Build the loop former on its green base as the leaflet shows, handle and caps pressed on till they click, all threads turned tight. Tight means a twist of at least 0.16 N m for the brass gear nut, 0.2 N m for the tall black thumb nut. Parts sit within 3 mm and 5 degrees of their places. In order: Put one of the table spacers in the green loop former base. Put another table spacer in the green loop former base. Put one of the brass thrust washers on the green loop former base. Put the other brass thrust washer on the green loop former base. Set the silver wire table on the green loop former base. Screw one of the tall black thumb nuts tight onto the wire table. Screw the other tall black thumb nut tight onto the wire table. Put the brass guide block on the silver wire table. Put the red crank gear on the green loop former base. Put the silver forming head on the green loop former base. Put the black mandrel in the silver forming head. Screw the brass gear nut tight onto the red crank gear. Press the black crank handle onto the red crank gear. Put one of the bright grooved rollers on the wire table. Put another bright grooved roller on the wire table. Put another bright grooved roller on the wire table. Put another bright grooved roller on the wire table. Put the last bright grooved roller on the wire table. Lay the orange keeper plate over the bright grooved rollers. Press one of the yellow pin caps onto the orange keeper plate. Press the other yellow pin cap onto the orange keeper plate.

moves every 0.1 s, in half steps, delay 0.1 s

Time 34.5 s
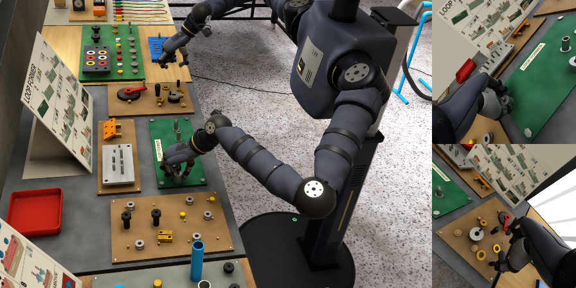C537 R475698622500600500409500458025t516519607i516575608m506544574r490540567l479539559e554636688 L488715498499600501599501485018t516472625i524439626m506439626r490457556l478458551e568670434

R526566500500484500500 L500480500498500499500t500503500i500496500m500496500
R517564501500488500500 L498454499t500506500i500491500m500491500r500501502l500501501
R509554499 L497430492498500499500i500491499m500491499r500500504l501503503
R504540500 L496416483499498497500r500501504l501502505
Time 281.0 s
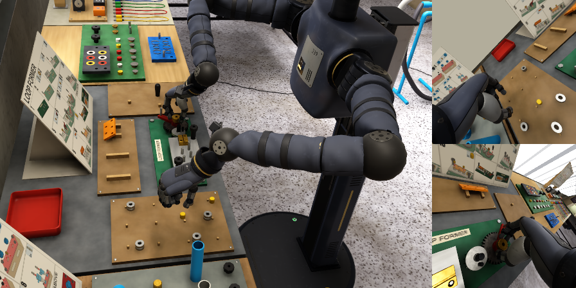C537 R482709561500600500416500554027t514525624i524567625m506567625r490542556l478541551e497630622 L490694447501600500600499502019t515477624i515429626m506456574r490459566l478461560e587626418

R502500501500392500500r500498507l501498506e525470589
R502500501498392499500i499501500r500499504l500499504
R502500501498392499500r500500503l500500503e536476583
R502500501498394499500r500500502l500500502e533468564
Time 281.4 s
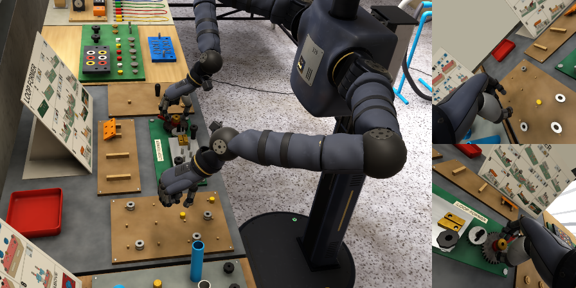C537 R482709561500600501402501479031t515523624i524569625m506570625r490541562l478540556e502624639 L490694447501600500600499502019t515477624i515429626m506456574r490459566l478461560e587625418

R500500500498400499500r500500502e523452532
R500500500498406499500t500501500r500500502
R498498499498428499500r500500502l501500501
R496496498497456501500e500440459
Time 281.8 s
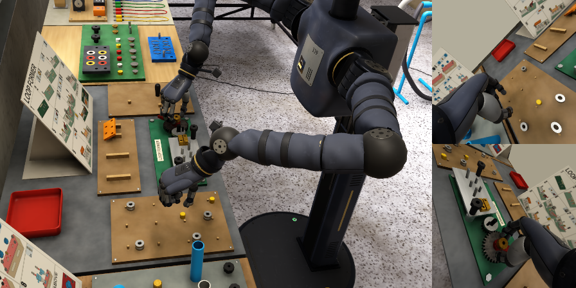C537 R483709562501600501442501418032t515523624i523570625m506570625r490541565l478540558e507614645 L490693447500600500600500502019t515477624i515429626m506456574r490459566l478461560e587626418

R498498499498474499500r500499501l500499501e501474478
R497498501500480500500l500499501e500500500
R497498503500478500500e500512511
R499500502500478500500
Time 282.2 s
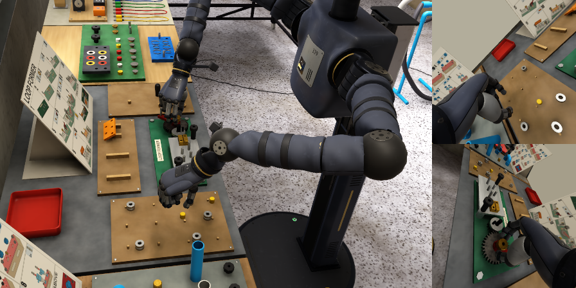C537 R482709561500600500465500406031t515524624i523570625m506570625r490540566l478539560e507607641 L490694447500600500600500502019t515477624i515429626m506456574r490459566l478461560e587626418

R501502498498478499500
R501500498500478500500
R502500501500478500500
R499500502499476502500e504552526
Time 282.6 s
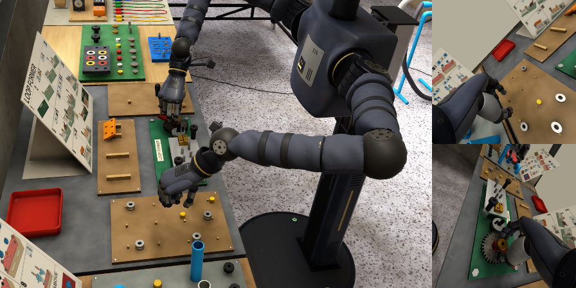C537 R482709561500600500480500402031t515524624i523570625m506570625r490540566l479539560e507616647 L490694447501600500600499502019t515477624i515429626m506456574r490459566l478461560e587626418

R499500502500460500500
R499500502500438500500
R500500500500420500500
R500500500500408500500
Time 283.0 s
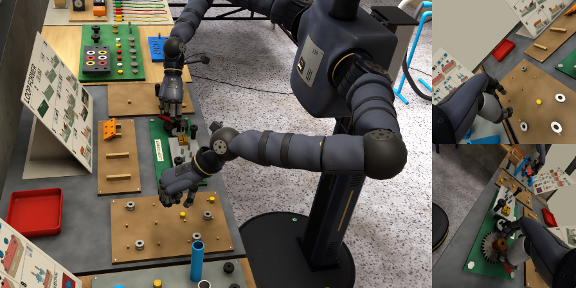C537 R482709562500600500510500400031t515524624i523570625m506570625r490540566l479539560e507628651 L490694447500600500600500502019t515477624i515429626m506456574r490459566l478461560e587626418

R501500498500398500500e468532432
R501500498500394500500
R501500498500392500500e467512405
R500502500500392500500
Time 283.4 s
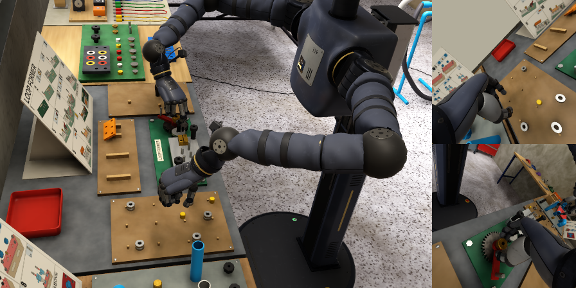C537 R482708561500600500573500432031t515524624i523570625m506570625r490540566l479539560e501636639 L490693447500600500600500502019t515477624i515429626m506456574r490459566l478461560e587625418

R498500499502392501500e480498404
R500500500502392501500
R500500500501392503500e490490417
R499500502503392503500 Le500502500
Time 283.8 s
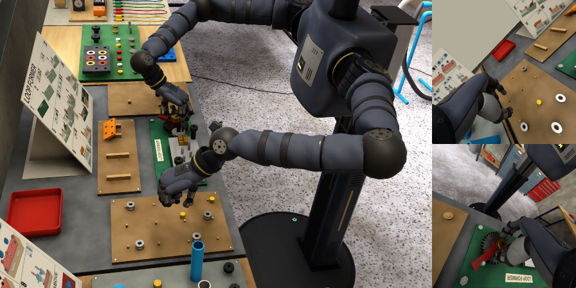C537 R482709561501600499600499504031t515524624i523570625m506570625r490540566l479539560e497638620 L490694447500600500600500502019t515477624i515429626m506456574r490459566l478461560e587625418

R497498501503402503500
R497498501503440503500
hold
hold
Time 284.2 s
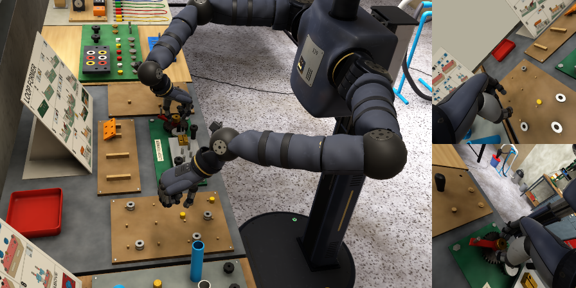C537 R482709561501600499578500563031t515524624i523570625m506570625r490540566l479539560e496635609 L490694447501600500600499502019t515477624i515429626m506456574r490459566l478461560e587626418

R499500502500500500500
hold
hold
R499500502t500504500i500496500m500496500
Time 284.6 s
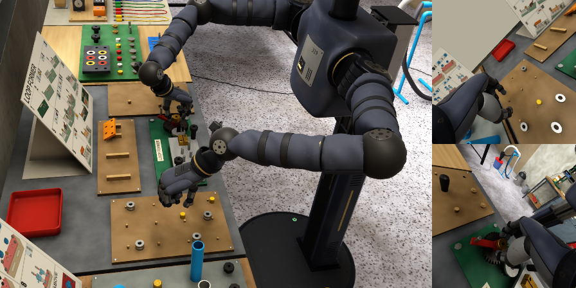C537 R482709561500600499577500564031t515524624i523570625m506570625r490540566l479539560e496635608 L490694447501600500600499502019t515477624i515429626m506456574r490459566l478461560e587626418

R498498504
Rt500504500
R499498502500504500500t500504500i500496500m500496500
R500500500500524500500t500499500
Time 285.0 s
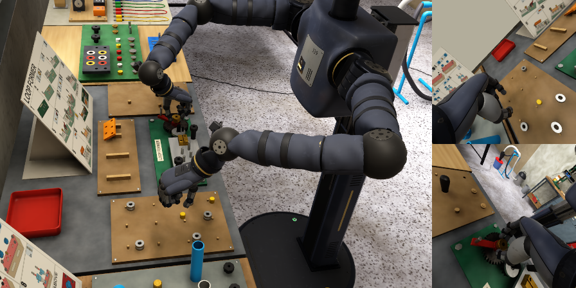C537 R482708562500600500577500564024t515527624i523566625m506567625r490540566l479539560e496635609 L490694447501600500600499502019t515477624i515429626m506456574r490459566l478461560e587626418

R500500500500548500500i500496500m500501500
R502500501500572500500t501502500i500501500m500499500e500508535
R501500503500590500500t502517496i499495498m500493497r500500498l500501498
R502500501500598500500t503528490i498489496m499487495r500500497l501500497e505504565
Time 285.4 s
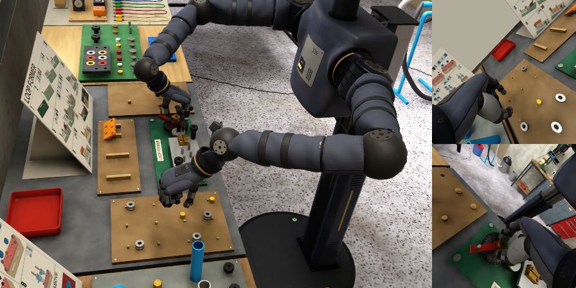C537 R482708562500600500593500536024t515526624i524564625m506566625r490540566l479539560e496636613 L490694447500600500600500502019t515477624i515429626m506456574r490459566l478461560e587626418

R502500501500598500500t504537483i498482493m499482491r500500497l501500497
R503498499498598499500t503532487i498484495m499483493r500500497l501501497
R503498499498592499500t502523492i498489497m500486495r500500497l501501497e518498580
R501498498498560499500r500500497
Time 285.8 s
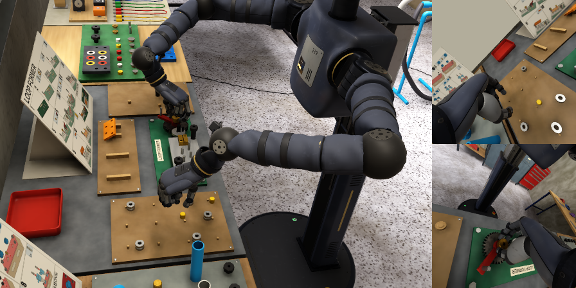C537 R482709562500600500594500465017t515531624i524561624m506565625r490540563l479539556e498638629 L490694447501600500600499502019t515477624i515429626m506456574r490459566l478461560e587626418

Rt502524491r500500497l500500498
Rr500500497l500500498
Rt502526490i498488496m500486494l500500498
R501498498500506500500t502531486i498486494m499483492r500501498l500501498
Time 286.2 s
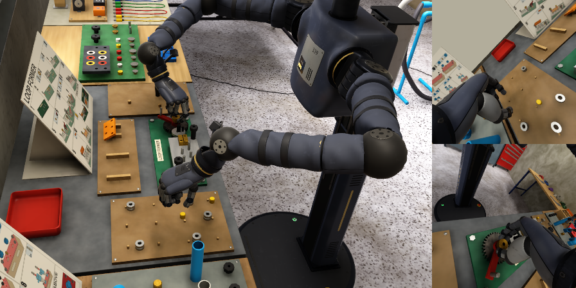C537 R482708562501600500581499442018t516530624i524562625m506565625r490540559l479540553e500637636 L490694447500600500600500502019t515477624i515429626m506456574r490459566l478461560e587626418

R501498498502544501500t502534484i497484493m499482491
R501500498502578501500e523484562
R501498498499562502500i497485494r499501499l500501499
R499498497497526501500
